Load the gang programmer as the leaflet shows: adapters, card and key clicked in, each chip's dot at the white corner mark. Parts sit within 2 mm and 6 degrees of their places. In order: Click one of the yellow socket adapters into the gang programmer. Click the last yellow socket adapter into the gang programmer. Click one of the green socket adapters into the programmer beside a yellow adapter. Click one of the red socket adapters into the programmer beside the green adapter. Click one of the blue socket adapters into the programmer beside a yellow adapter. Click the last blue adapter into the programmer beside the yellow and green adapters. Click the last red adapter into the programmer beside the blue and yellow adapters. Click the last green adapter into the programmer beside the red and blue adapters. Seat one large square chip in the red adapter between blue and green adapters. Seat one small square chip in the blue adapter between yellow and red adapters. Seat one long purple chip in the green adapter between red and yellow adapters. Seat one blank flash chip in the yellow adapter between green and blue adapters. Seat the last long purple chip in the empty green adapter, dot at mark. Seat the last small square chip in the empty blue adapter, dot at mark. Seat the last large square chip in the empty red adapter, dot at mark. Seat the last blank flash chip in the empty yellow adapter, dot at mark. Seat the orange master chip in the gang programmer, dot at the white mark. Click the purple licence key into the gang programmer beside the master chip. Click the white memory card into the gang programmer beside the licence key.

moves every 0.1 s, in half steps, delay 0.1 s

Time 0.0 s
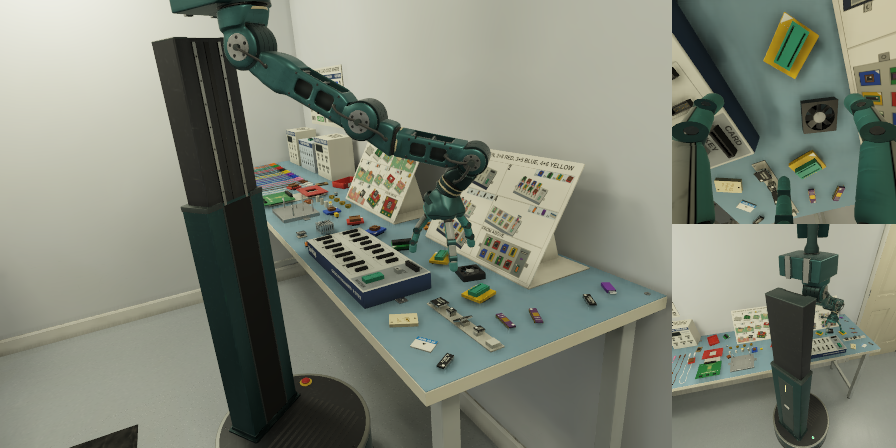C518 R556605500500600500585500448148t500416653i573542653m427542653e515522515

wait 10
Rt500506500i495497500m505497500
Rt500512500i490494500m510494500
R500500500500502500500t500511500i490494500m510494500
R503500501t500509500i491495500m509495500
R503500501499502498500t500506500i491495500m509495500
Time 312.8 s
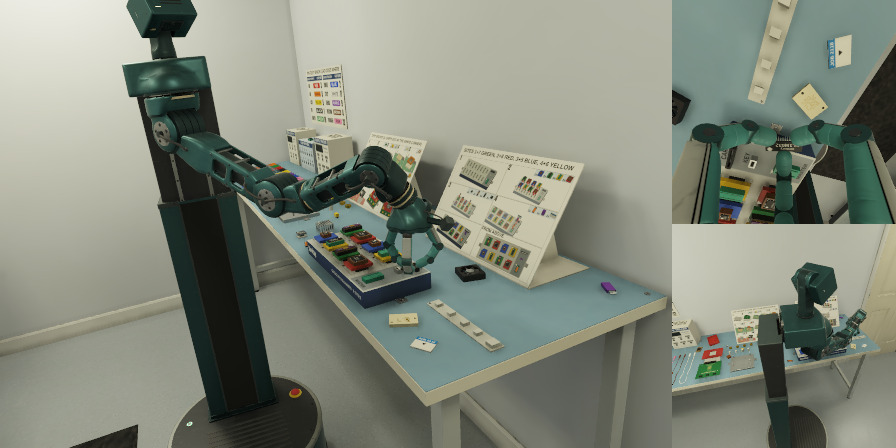C518 R527598466498600499402498480020t500482635i515509637m483510637e459558499

B452502465
B458502468
B463502473
B470501479
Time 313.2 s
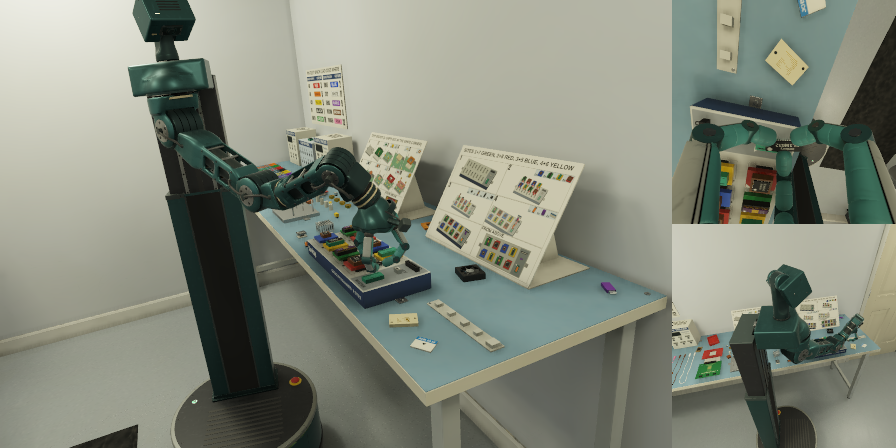C518 R511598472498600500400498491020t500482635i515509637m483510637e446558512

R502500499 B477501485
B485501489
B492501493
R501502497
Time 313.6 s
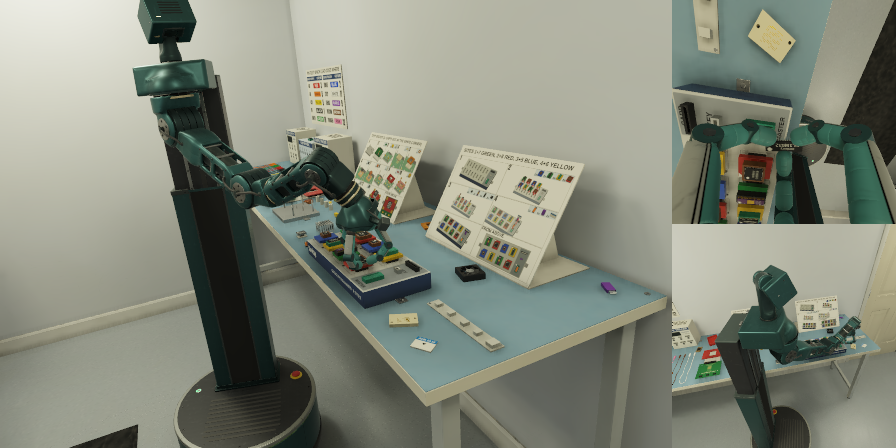C518 R504598477498600500400498497020t500482635i515509637m483510637e442558520

hold
hold
hold
hold
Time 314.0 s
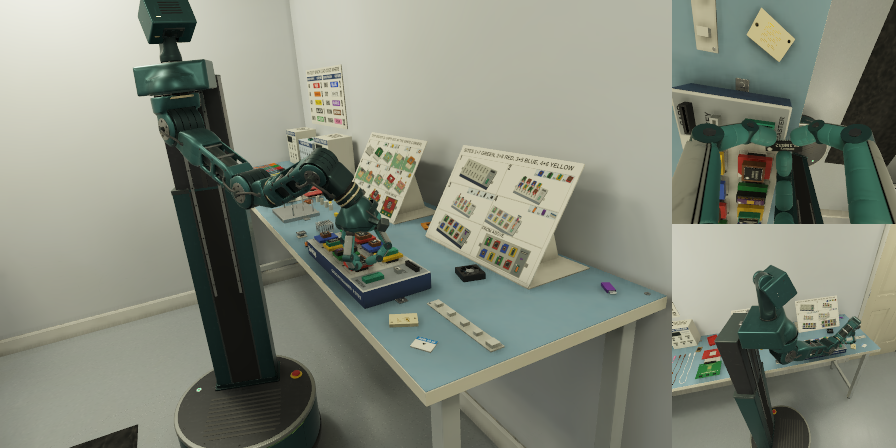C518 R504599477498600500400498497020t500482635i515509637m483510637e441558521

hold
hold
hold
hold
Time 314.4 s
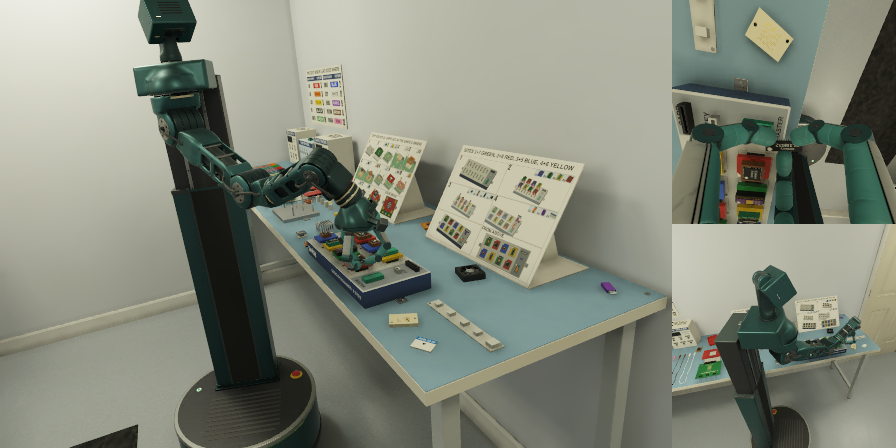C518 R503598477498600500400498497020t500482635i515509637m483510637e441558520

hold
R501500504 B500500500
R505498509
R518496528500504500500
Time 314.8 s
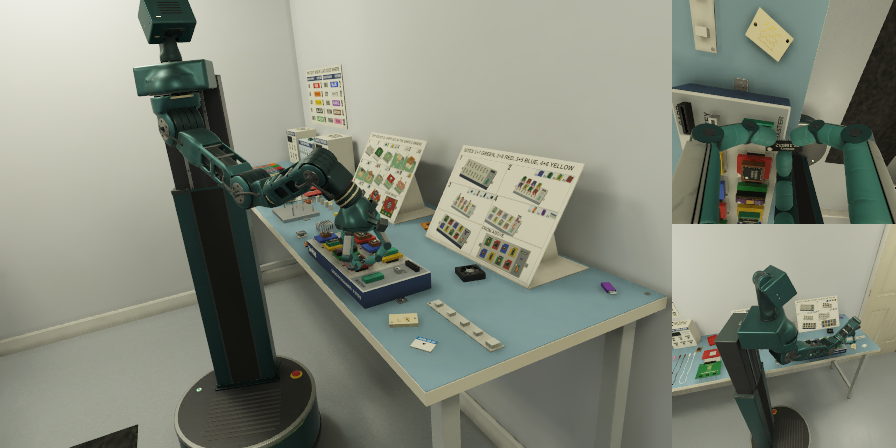C518 R503598477498600500400498497020t500482635i515509637m483510637e441558521

R535494551501508502500
R549494580501510502500
R558494600500512500500
R558502605501514497500
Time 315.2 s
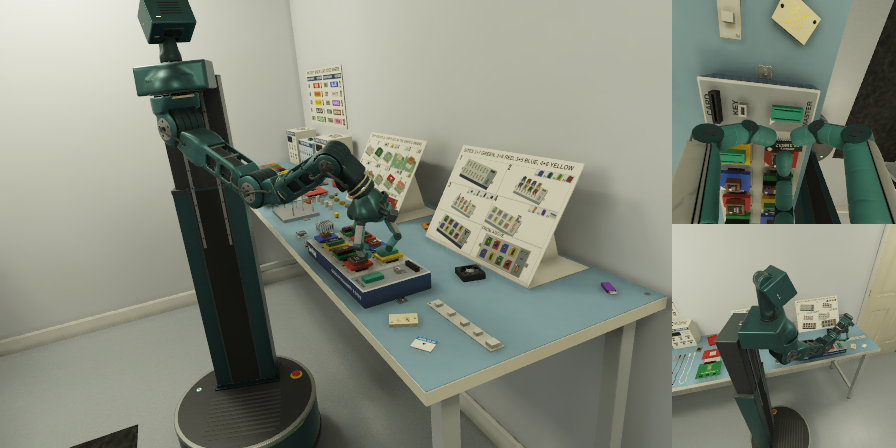C518 R512597490497600500400497503020t500482635i515509637m483510637e445559527

R549508597503512497500
R534520575503510497500
R520526546501506497500
R510526522
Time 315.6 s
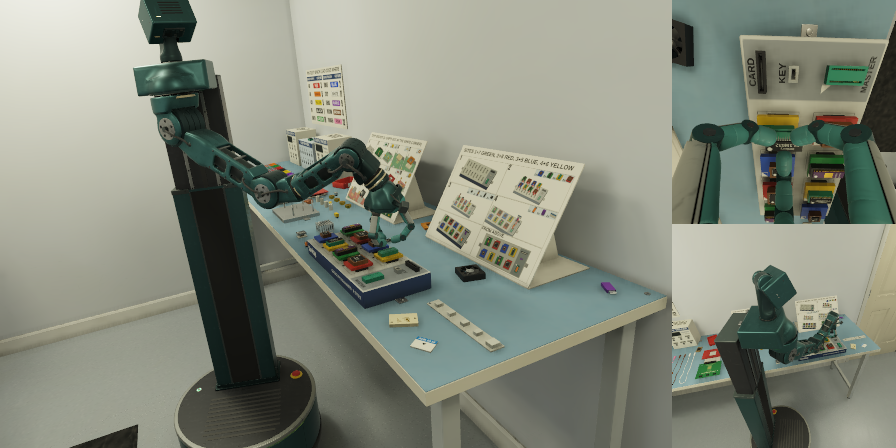C518 R522600509499600502401499512020t500482635i515509637m483510637e450564539

R502520506
R500512500
hold
hold
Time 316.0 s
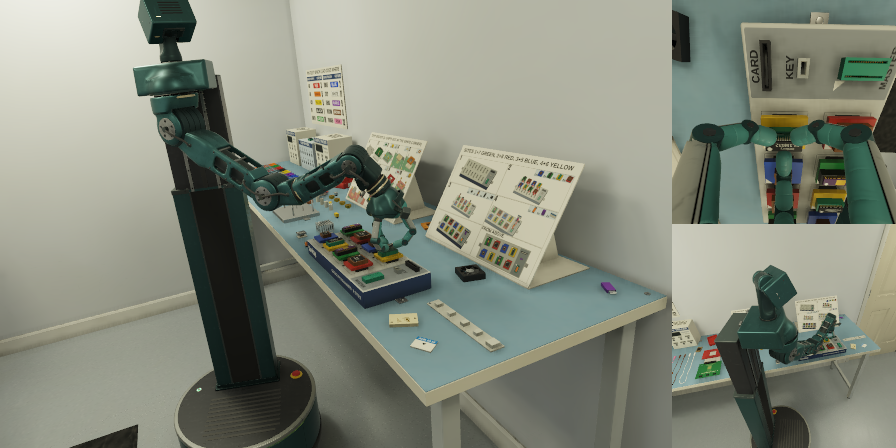C518 R523604511499600502401499512020t500482635i515509637m483510637e450566541

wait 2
R498502501502500499500
R499504503
R499506503
R500506500
